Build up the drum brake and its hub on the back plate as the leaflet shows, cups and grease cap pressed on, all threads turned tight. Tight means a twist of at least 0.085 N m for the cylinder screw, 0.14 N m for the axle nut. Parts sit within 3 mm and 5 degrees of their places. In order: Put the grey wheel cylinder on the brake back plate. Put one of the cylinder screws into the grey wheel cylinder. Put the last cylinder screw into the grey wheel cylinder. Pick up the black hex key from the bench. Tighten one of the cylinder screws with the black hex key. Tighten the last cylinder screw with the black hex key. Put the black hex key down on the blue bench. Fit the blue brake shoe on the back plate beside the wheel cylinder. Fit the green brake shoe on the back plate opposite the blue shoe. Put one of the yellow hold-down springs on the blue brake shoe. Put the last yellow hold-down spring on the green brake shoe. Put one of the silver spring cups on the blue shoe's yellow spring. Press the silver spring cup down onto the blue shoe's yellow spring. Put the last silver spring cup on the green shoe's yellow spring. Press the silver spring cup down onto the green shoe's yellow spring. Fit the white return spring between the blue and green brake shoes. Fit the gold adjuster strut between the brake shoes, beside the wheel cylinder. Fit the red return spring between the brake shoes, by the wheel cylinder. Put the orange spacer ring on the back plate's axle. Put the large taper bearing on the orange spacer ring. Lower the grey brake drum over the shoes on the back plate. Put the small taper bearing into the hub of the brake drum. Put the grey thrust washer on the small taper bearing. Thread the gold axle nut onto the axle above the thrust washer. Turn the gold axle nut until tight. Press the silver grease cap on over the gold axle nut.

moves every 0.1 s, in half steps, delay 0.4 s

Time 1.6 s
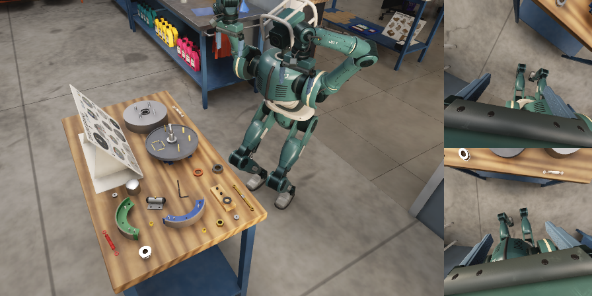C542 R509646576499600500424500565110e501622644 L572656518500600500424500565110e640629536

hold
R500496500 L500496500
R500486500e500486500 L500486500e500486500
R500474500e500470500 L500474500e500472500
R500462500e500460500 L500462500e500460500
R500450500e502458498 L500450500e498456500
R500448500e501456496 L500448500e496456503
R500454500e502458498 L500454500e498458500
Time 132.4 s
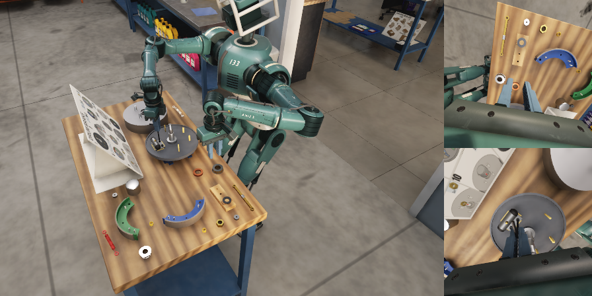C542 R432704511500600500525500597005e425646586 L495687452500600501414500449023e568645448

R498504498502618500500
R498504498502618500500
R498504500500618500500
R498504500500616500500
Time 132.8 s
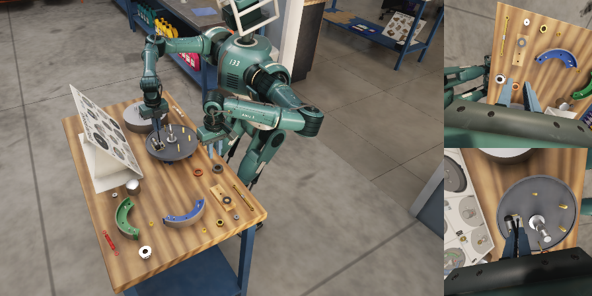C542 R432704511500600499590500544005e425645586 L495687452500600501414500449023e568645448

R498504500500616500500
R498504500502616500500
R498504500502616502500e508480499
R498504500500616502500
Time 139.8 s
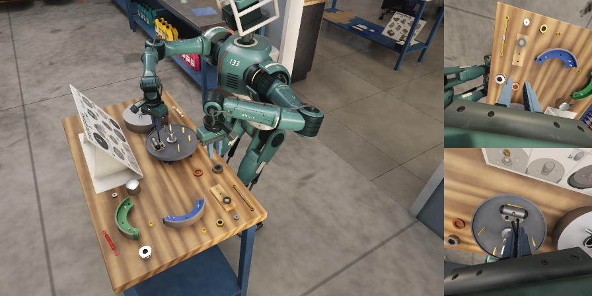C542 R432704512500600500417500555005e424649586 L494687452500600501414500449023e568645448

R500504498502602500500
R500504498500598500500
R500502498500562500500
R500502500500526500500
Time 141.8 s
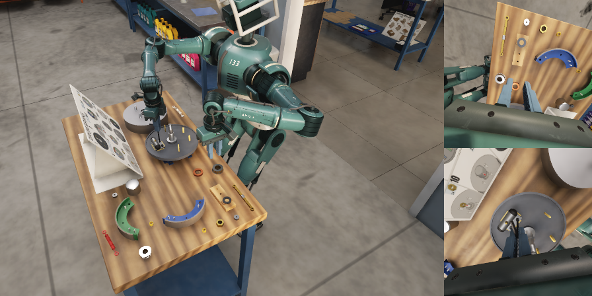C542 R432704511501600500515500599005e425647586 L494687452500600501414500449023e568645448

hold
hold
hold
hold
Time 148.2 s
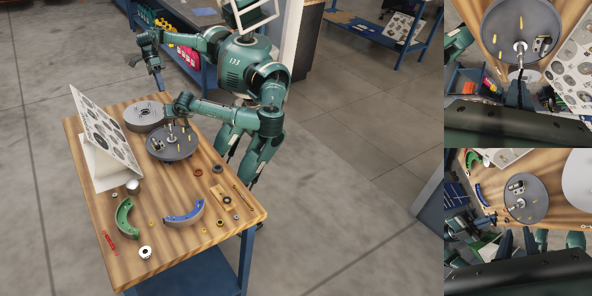C542 R435675543529582450465558574023e417654640 L451689507467575557406478474005e538645447

R453520598526510509500 L507544440455590533500e494510501
R453518596526510509500e527494548 L508542442457592530500e492506501
R451518596526510511500 L508542442460594526500e490508502
R451516598525512512500 L507542440461596521500
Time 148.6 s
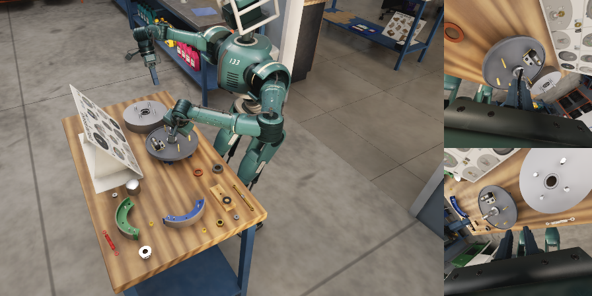C542 R425679564520592466468539586023e422654652 L452699494474585545422454542005e538650446

R453518598525512512500 L508542442463596519500
R454516594523510512500 L507538448464596517500
R460514583520508511500 L507536450466600512500e486502503
R469512563516508509500 L507534452469602508500e484502503
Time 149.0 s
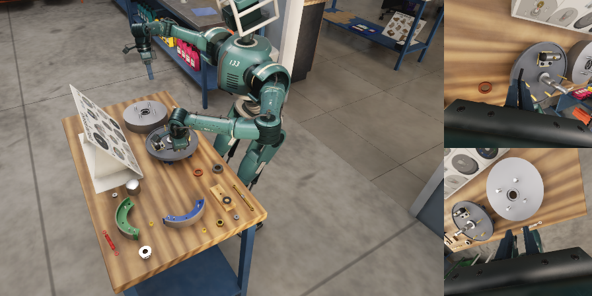C542 R415683586511598482473520594023e427653663 L454708481483593532480465591005e537652446

R481508538511504506500 L506530456472600503500e484504503
L507530460473602499500e484506503
R498500502e500500500 L505536458479590498500e485504505
L505550452485570497500
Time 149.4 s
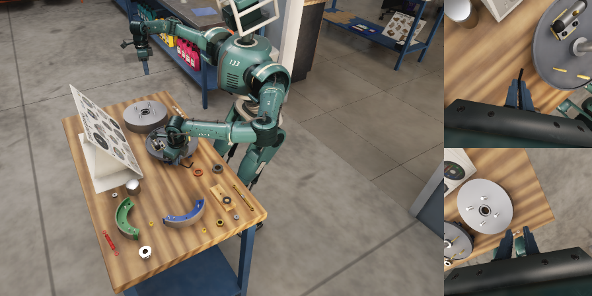C542 R406686604503600496479504598023e433654671 L456716470491598517550490586005e535654447

L505556460489544498500
L503554481496520499500
L499546496
L498530500
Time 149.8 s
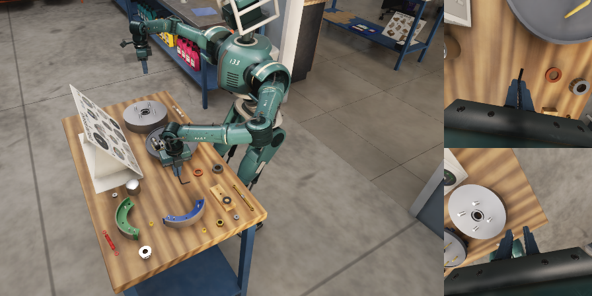C542 R404687608501600500480500598023e435653673 L457724461499600503594500535005e531655447

L500518500
hold
hold
hold
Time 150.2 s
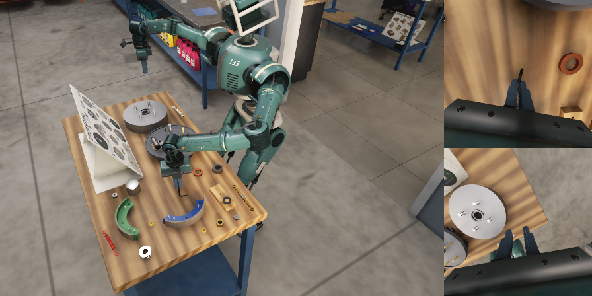C542 R404687608501600500480500598023e435654673 L457734457501600500598499521005e530660448

hold
L500502502500500500514
hold
L500502500
hold
L500498498500498500500
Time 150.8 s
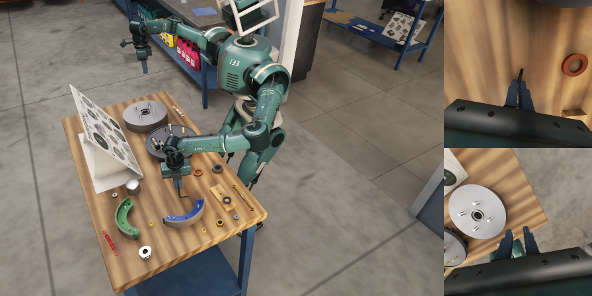C542 R404687608501600500480500598023e435654673 L457736457500600500598500521005e529661448

L502482491500488500500
L505464483500474500500
L513458469500456500500
L521464458500442500500e527484493
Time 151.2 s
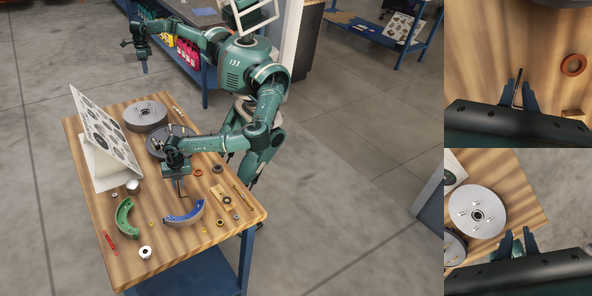C542 R404687608501600500480500598023e435654673 L458736457500600500598500521018e529661448

L522476453500434500500e526486495
L521482458500430500503e524490496
L521484458500428500500e522494496
L522482451500426500500e522496496
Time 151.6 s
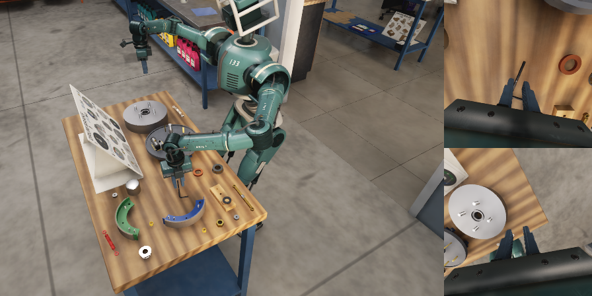C542 R404687608501600500480500598023e435654673 L459729453500600500592500539019e532659447

L525482447500426500500e520496496
L526484444500428500500e524492498
L525484447500428500500
L523484449500426500500
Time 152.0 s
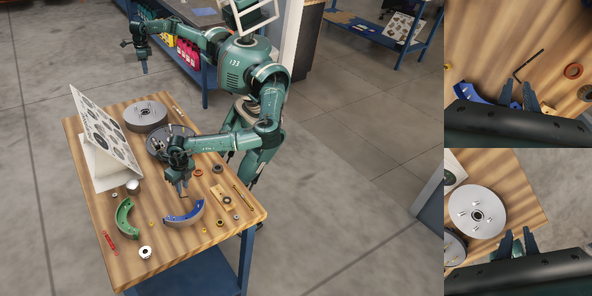C542 R404687608501600500480500598023e435654673 L464725444500600500560500580022e538656446

L522488453500428498500
L520490456500428498503
L521492458500430500500
L519496460500436500500
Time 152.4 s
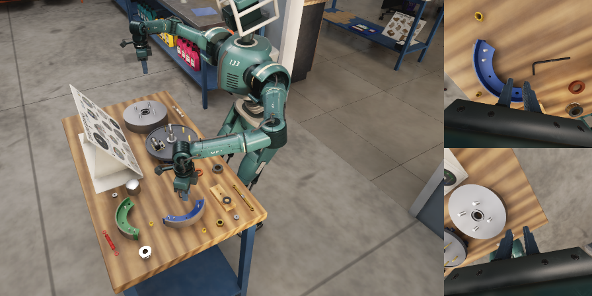C542 R404687608501600500480500598023e435654673 L469721432500600500510500600022e543655445

L517504462500448500500e502494500
L515510469500464500500e502496500
L509506480500482500500
hold
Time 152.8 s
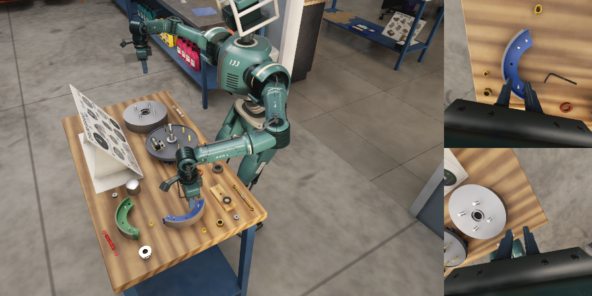C542 R404687608501600500480500598023e434654673 L474719422500600500458500591025e545655445

L500500500
hold
hold
hold
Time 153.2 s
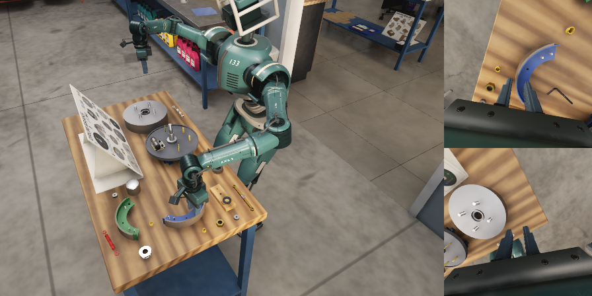C542 R404687608501600500480500598023e435654673 L477720416500600500434500575025e546655445

L500522498
L498542498498500500500
L498550500
L498542500
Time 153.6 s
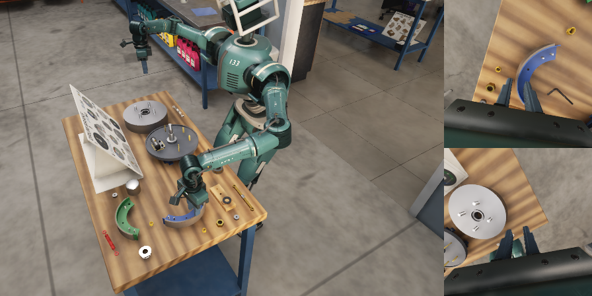C542 R404687608501600500480500598023e435654673 L477720416500600500434500575025e546655445

L500524500
hold
hold
hold
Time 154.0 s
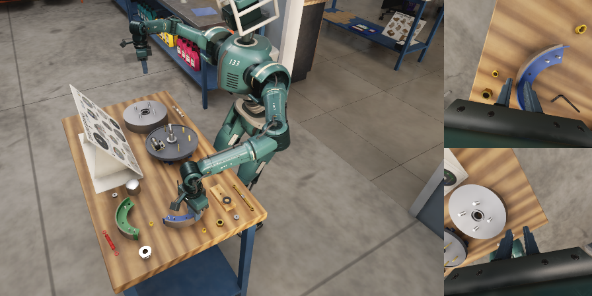C542 R404687608501600500480500598023e435654673 L477728416500600500434500575025e545658445

L500500500500500500476
hold
hold
hold
hold
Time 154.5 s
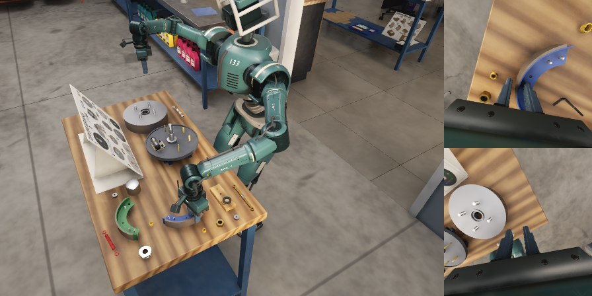C542 R404687608501600500480500598023e435654673 L477730416500600499434500575025e545659445

hold
hold
hold
L498482511
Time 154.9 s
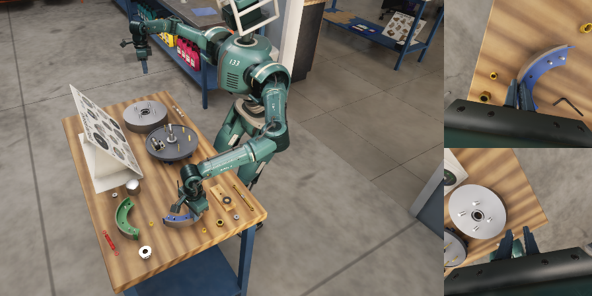C542 R404687608501600500480500598023e435654673 L477730416500600499434500575006e545659445

L495462527
L490452555
L486456580500498500500
L485464594500496500500e508482501
L482470599e498484500
L482474601502498500500e494488501
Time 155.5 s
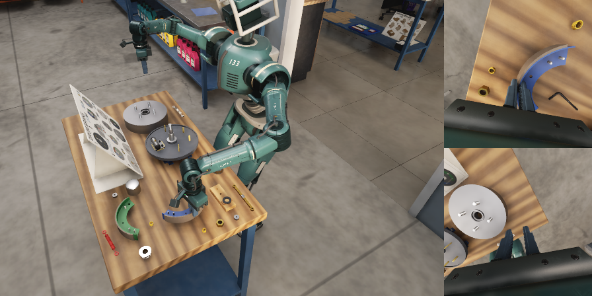C542 R404687608501600500480500598023e435654673 L476725420500600499434501575006e546658445

L482476603502498500500e488486502
L482478603502496500500e478490502
L482476601e470486503
L483478599500498502500
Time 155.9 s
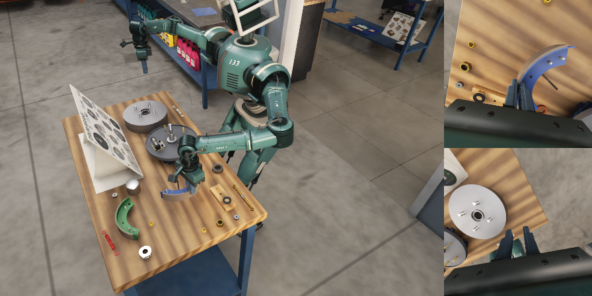C542 R404687608501600500480500598023e435654673 L473718440500600499432501574006e548654445

L483478599500498502500
L482476599
L482478601502498500500
L483482597500496500500e442482517
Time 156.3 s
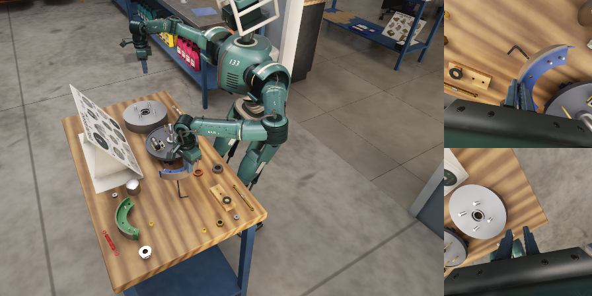C542 R404687608501600500480500598023e435654673 L469714461500600499431501572006e543651446

L484488592500496500500e442482519
L489498573e452490517
L493506548
L496506523
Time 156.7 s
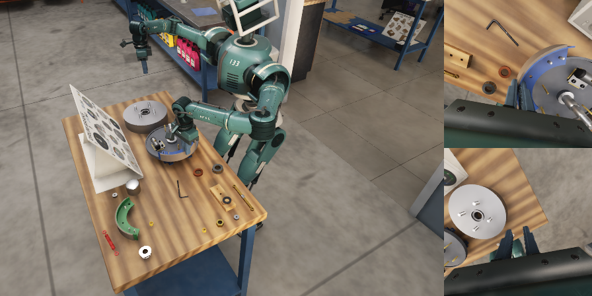C542 R404687608501600500480500598023e435654673 L465709483500600499429501571006e533649447

hold
L500500500
L500500500
hold
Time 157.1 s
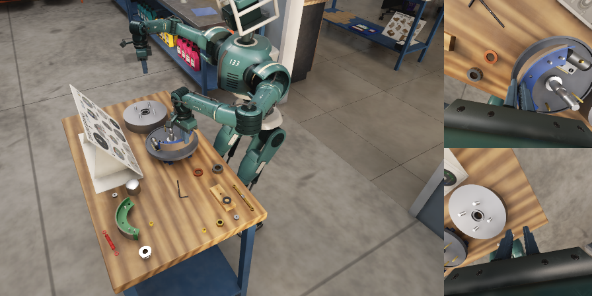C542 R404687608501600500480500598023e435654673 L463710497500600499428501570006e522647451

hold
L500500500500498502500
L498502500502498502500
L498506500
L498510500
L500514500
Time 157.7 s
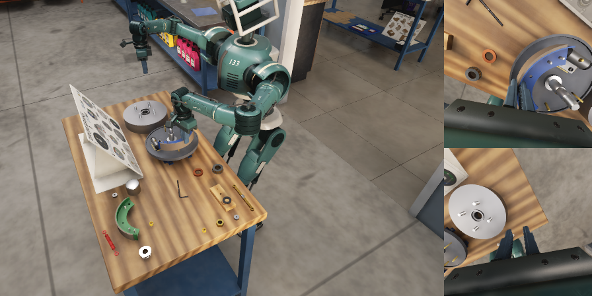C542 R404687608501600500480500598023e435654673 L462710497500600499428501570006e521647451

L500516500
L500520500
L500524500
L500520500
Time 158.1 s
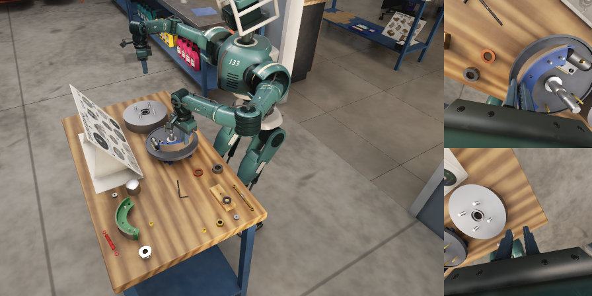C542 R404687608501600500480500598023e435654673 L462711497499600500428500569006e522648451

L500512500
hold
hold
L500502500500500500510
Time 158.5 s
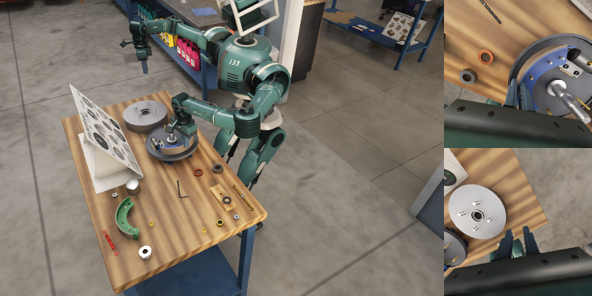C542 R404687608501600500480500598023e435654673 L462716497499600500428500569006e521650451

L500502500500500500509
hold
hold
L500496500
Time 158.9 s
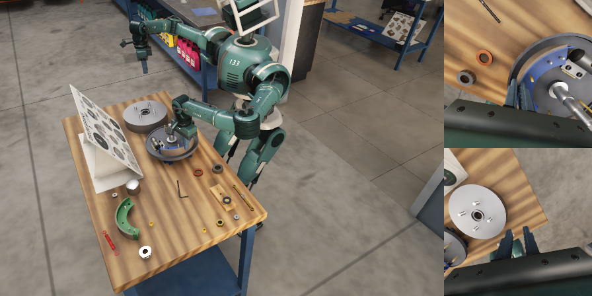C542 R404687608501600500480500598023e435654673 L462718497499600500428500569006e521651451

L502474500500502500500
L505448493500508500500
L516436467500518500500
L529440436500528500503e564478482
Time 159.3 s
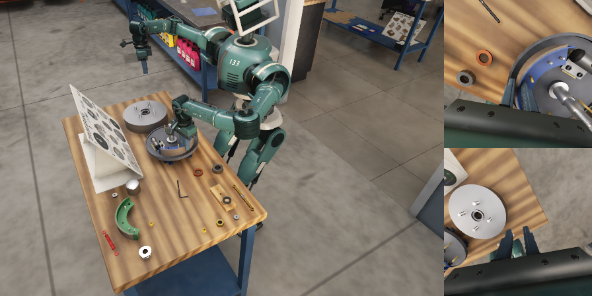C542 R404687608501600500480500598023e435654673 L462718497499600500428500569015e521651451

L537452414500536500500e582486479
L542468407500540498500e580496483
L545478402500540498500
L545484402500536500500
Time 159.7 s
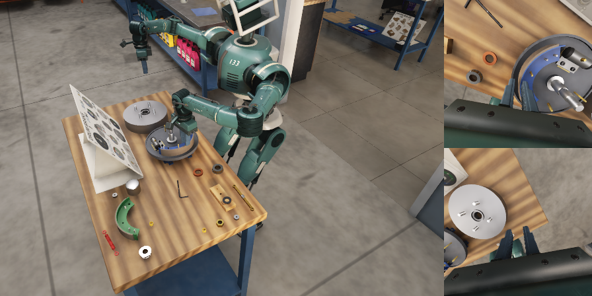C542 R404687608501600500480501598023e435654673 L464709494499600500433500574015e525648450

L545488400500534500500
L545488400498532500500
L545488402498532500500
L545488400498532498503
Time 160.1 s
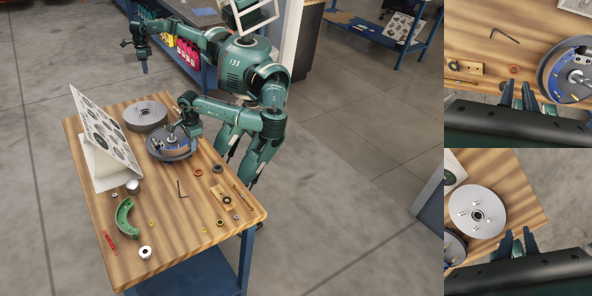C542 R404687608501600500480501598023e435654673 L473701474499600500456500590018e543647446

L543488403500532498500e540502505
L543486403500534500500e536500506
L545486400498534500500
L547488400498532500500
